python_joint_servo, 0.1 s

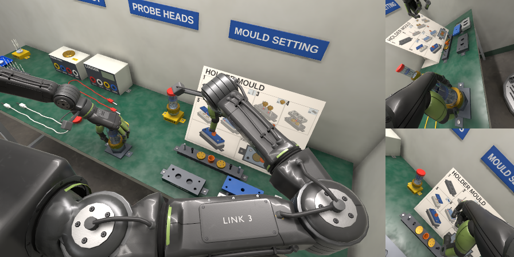R joints 100 73 -93 121 68 -69 50, 466 -291 224, 0 0 -100, 100 5 0, 28, tips 16 17 106, 16 76 108, 6 44 74, -10 41 66, -21 39 59. L joints 88 44 -112 112 77 -32 4, 414 69 60, 0 -1 -100, -36 93 0, 48, tips 14 -18 124, 21 -81 125, 4 -81 125, -13 -75 121, -27 -77 110. Torso joints 421. Camera -38 -373 738, 65 20 -73, 31 -95 2
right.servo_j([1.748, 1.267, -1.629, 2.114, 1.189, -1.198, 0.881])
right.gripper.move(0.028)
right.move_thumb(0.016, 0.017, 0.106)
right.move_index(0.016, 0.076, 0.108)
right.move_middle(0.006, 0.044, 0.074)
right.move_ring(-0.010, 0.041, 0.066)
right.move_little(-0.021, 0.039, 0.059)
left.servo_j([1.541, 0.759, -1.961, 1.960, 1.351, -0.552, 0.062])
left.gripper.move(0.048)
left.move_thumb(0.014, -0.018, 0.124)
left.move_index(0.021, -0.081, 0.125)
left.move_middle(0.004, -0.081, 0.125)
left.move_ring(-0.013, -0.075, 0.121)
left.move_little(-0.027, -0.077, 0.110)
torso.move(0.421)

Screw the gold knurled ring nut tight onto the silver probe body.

right.servo_j([1.750, 1.267, -1.628, 2.114, 1.192, -1.200, 0.880])
right.move_index(0.016, 0.077, 0.108)
right.move_little(-0.021, 0.040, 0.059)
left.servo_j([1.528, 0.733, -1.931, 1.856, 1.742, -0.604, -0.496])
left.gripper.move(0.033)
left.move_thumb(0.016, -0.038, 0.120)
left.move_index(0.021, -0.068, 0.124)
left.move_middle(0.004, -0.074, 0.124)
